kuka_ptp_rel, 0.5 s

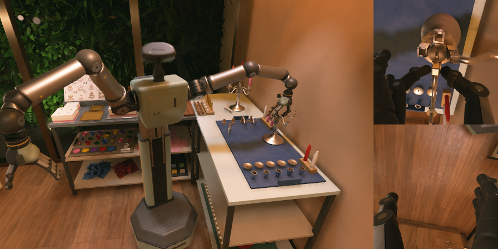R joints 149 17 121 83 40 61 68, 439 -630 361, 0 0 -100, 0 100 0, 126, tips 0 -75 145, 23 74 147, 0 74 147, -23 74 147. L joints 136 52 107 52 63 57 49, 283 808 231, -4 -7 -100, 34 94 -8, 15, tips 0 17 143, 23 -78 145, 0 -15 146, -23 -81 144. Torso joints 777. Base. Camera 1221 -413 914, -78 40 -48, 45 89 1

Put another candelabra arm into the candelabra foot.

L: PTP_REL {A1 3.22, A2 -2.15, A3 -7.13, A4 4.42, A5 2.45, A6 -2.06, A7 -2.12}
L: GRIP(27.6)
L: SET_thumb({thumb_x 0.0, thumb_y 2.9, thumb_z 1.2})
L: SET_index({index_x 0.0, index_y -18.2, index_z -11.5})
L: SET_middle({middle_x 0.0, middle_y -3.1, middle_z 1.4})
L: SET_ring({ring_x 0.0, ring_y -16.4, ring_z -11.2})
